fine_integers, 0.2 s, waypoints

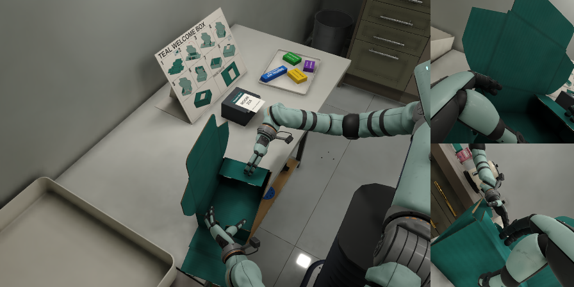R 505 19 912, 16 55 -82, -16 83 53, 58, tips 12 4 104, 18 75 105, 3 74 105. L 481 219 926, 20 -94 -29, -98 -18 -10, 81, tips 13 10 103, 18 -89 104, 4 -90 105. Base. Camera 215 733 1860, 35 -58 -73, -86 -51 0
50540,1936,91212,-1649,28160,8459,5756,1236,413,10406,1811,7474,10472,306,7386,10527,48122,21943,92559,15440,-13894,12461,8060,1277,1018,10337,1804,-8919,10393,368,-9010,10484,0,0,0

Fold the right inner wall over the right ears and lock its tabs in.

50553,1964,91160,-1658,28169,8420,5645,1227,406,10405,1853,7202,10479,275,7412,10528,48592,22015,92482,15428,-13898,12474,8060,1270,946,10421,1797,-8930,10388,309,-8973,10460,-9,-20,-3
